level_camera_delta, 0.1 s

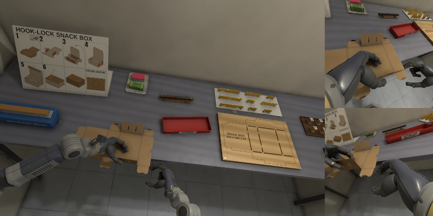R 81 905 252, -75 62 23, 28 -2 96, 50, tips 15 15 124, 24 79 125, 6 79 126, -10 40 66, -22 39 59. L -48 855 318, 67 66 -35, -18 -30 -93, 51, tips 15 -14 124, 24 -79 125, 6 -80 125, -10 -40 66, -21 -39 60. Base. Camera 884, 12 82 56, 99 -15 0

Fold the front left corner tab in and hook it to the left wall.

R486503504500501502501t500500500i500499500m500500500r500499500l500500500 L500506500499500501506t500499500i500500500m498488502r500500500l499500500
